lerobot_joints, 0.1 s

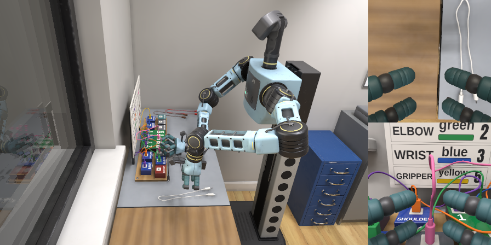R joints 51 2 -113 66 -42 -87 -147, 558 22 91, 99 0 11, 0 -100 2, 24, tips 19 -20 109, 19 20 109, -19 21 109, -19 -21 109. L joints 107 81 -121 112 -97 70 -58, 436 381 134, 12 0 -99, 0 -100 0, 27, tips 19 22 109, 19 -21 109, -19 -22 109, -19 21 109. Torso joints 738. Base. Camera 524 1173 854, -7 -87 -48, -100 6 4
{"right_j1.pos": 51.3, "right_j2.pos": 2.1, "right_j3.pos": -112.6, "right_j4.pos": 66.3, "right_j5.pos": -41.7, "right_j6.pos": -86.7, "right_j7.pos": -147.3, "right_grip.pos": 22, "right_thumb_x.pos": 18.6, "right_thumb_y.pos": -20.0, "right_thumb_z.pos": 108.9, "right_index_x.pos": 18.6, "right_index_y.pos": 20.3, "right_index_z.pos": 108.8, "right_middle_x.pos": -18.6, "right_middle_y.pos": 21.4, "right_middle_z.pos": 108.9, "right_ring_x.pos": -18.6, "right_ring_y.pos": -21.2, "right_ring_z.pos": 108.8, "left_j1.pos": 107.0, "left_j2.pos": 81.1, "left_j3.pos": -121.2, "left_j4.pos": 111.8, "left_j5.pos": -96.8, "left_j6.pos": 69.7, "left_j7.pos": -58.3, "left_grip.pos": 24, "left_thumb_x.pos": 18.5, "left_thumb_y.pos": 21.6, "left_thumb_z.pos": 109.4, "left_index_x.pos": 18.6, "left_index_y.pos": -21.4, "left_index_z.pos": 109.2, "left_middle_x.pos": -18.6, "left_middle_y.pos": -21.6, "left_middle_z.pos": 108.8, "left_ring_x.pos": -18.6, "left_ring_y.pos": 20.9, "left_ring_z.pos": 109.0, "t1.pos": 738.4, "forward.pos": 0.0, "left.pos": 0.0, "turn_left.pos": 0.0}

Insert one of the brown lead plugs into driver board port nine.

{"right_j1.pos": 50.4, "right_j2.pos": 4.4, "right_j3.pos": -113.6, "right_j4.pos": 74.3, "right_j5.pos": -43.0, "right_j6.pos": -92.6, "right_j7.pos": -150.4, "right_grip.pos": 24, "right_thumb_x.pos": 18.6, "right_thumb_y.pos": -21.7, "right_thumb_z.pos": 108.8, "right_index_x.pos": 18.6, "right_index_y.pos": 21.3, "right_index_z.pos": 109.4, "right_middle_x.pos": -18.6, "right_middle_y.pos": 21.4, "right_middle_z.pos": 109.9, "right_ring_x.pos": -18.6, "right_ring_y.pos": -21.8, "right_ring_z.pos": 108.5, "left_j1.pos": 107.0, "left_j2.pos": 81.1, "left_j3.pos": -121.3, "left_j4.pos": 111.9, "left_j5.pos": -96.9, "left_j6.pos": 69.6, "left_j7.pos": -58.2, "left_grip.pos": 24, "left_thumb_x.pos": 18.5, "left_thumb_y.pos": 22.3, "left_thumb_z.pos": 109.1, "left_index_x.pos": 18.6, "left_index_y.pos": -21.4, "left_index_z.pos": 109.3, "left_middle_x.pos": -18.6, "left_middle_y.pos": -22.1, "left_middle_z.pos": 108.9, "left_ring_x.pos": -18.6, "left_ring_y.pos": 20.9, "left_ring_z.pos": 109.0, "t1.pos": 738.7, "forward.pos": -0.1, "left.pos": -0.1, "turn_left.pos": 0.0}
